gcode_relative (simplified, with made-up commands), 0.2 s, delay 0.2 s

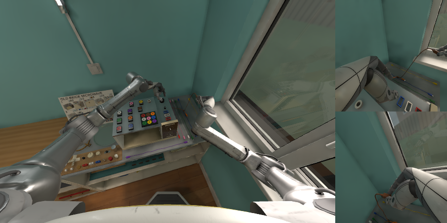R 670 -203 1147, 80 34 -50, 42 -91 5, 1, tips 16 38 134, 18 61 135, 7 49 68, -11 47 60. L 717 33 1119, -19 -45 -87, -92 39 1, 21, tips 14 -24 134, 17 -77 135, 7 -47 80, -11 -43 71. Base. Head 0 49. Camera 135 0 1636, 66 0 -75, 0 -100 0

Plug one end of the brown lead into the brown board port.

T1 G91 G1 X15.0 Y12.3 Z33.7 A0.0 B-1.1 C1.5 S0.0
T1 M100 (thumb) 0.0 1.0 -0.5
T1 M100 (index) -0.2 -1.3 -0.8
T2 G91 G1 X11.3 Y-14.7 Z-8.4 A0.0 B-0.1 C-2.3 S21.2
